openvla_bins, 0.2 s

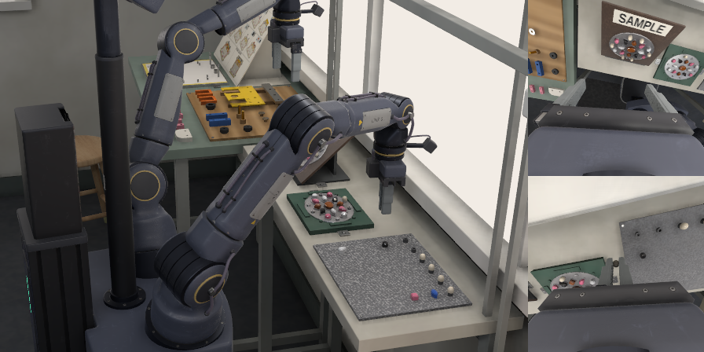R 266 67 1791, -1 91 40, 14 40 -91, 10. L 55 -268 2060, -1 91 41, 37 38 -85, 110. Base. Camera 857, 1 -91 -41

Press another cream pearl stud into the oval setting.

107 115 158 128 129 129 1 128 128 128 128 128 128 255 128 128 128
